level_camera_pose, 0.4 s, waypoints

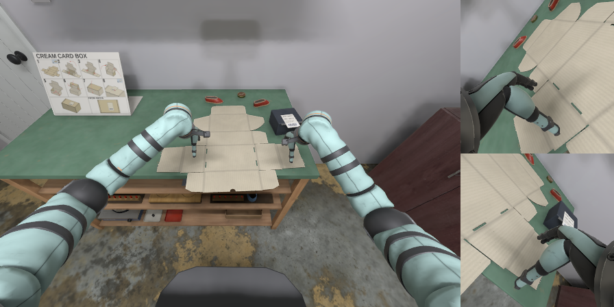R 225 500 435, 0 99 -13, -2 13 99, 81, tips 13 -10 103, 18 89 104, 3 90 105. L -135 486 449, 1 99 -13, 2 -13 -99, 81, tips 13 10 103, 18 -89 104, 3 -89 105. Base. Head 1 44. Camera 1390, 0 76 65, 100 0 0
R556625359500599487498513599081t500500500i500500500m500500500 L466621362501599487502487401081t500500500i500500500m500500500 B500500500 E500500

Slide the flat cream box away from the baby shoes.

R550629377500599483496517598081 L451630374501599483503483402081
